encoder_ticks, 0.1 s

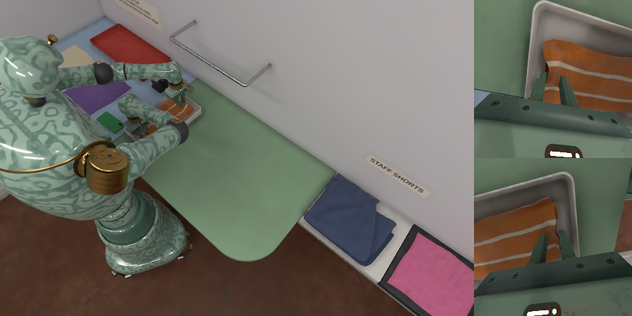R joints 66 -6 -101 86 92 -98 37, 308 102 39, -1 0 -100, -100 1 1, 24. L joints 63 11 -69 55 87 -99 -20, 555 110 42, 0 0 -100, -100 0 0, 26. Torso joints 379. Base. Camera 11 -737 1129, 38 33 -86, 65 -76 -1
2798,1981,901,3025,3091,936,2466,24,2765,2172,1267,2671,3037,917,1825,26,379,0,0,2048

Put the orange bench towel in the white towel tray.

2814,1982,906,3042,3112,922,2482,24,2773,2180,1270,2691,3053,894,1843,26,379,0,0,2048
